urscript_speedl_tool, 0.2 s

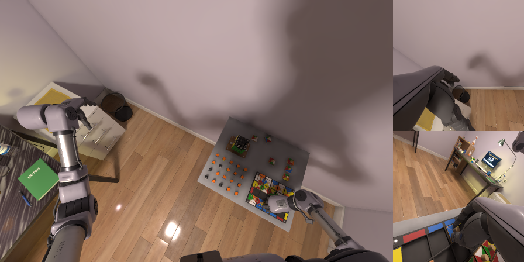R 399 916 -89, -1 100 -3, -99 -2 -17, 10, tips 16 35 124, 22 61 126, 5 59 125, -12 43 56, -28 40 51. L -481 608 313, 0 100 0, 14 0 -99, 96, tips 15 12 123, 26 -105 124, 5 -106 125, -16 -106 122, -40 -102 103. Base. Camera 946, 0 93 36, 100 0 0

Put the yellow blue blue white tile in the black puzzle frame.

speedl(in_tool([0.001, -0.003, -0.032, 0.00, 0.00, 0.02]), a=5) # right
rq_move(184) # right
set_thumb([-0.002, -0.029, 0.000]) # right
set_index([0.003, 0.012, 0.000]) # right
set_middle([0.000, 0.017, 0.000]) # right
set_ring([0.000, -0.011, 0.026]) # right
set_little([-0.001, -0.004, 0.019]) # right
speedl(in_tool([0.000, 0.000, 0.000, 0.00, 0.00, 0.00]), a=5) # left
rq_move(0) # left
set_thumb([0.000, 0.000, 0.000]) # left
set_index([0.000, 0.000, 0.000]) # left
set_middle([0.000, 0.000, 0.000]) # left
set_ring([0.000, 0.000, 0.000]) # left
set_little([0.000, 0.000, 0.000]) # left
set_base([0.000, 0.000, 0.00])
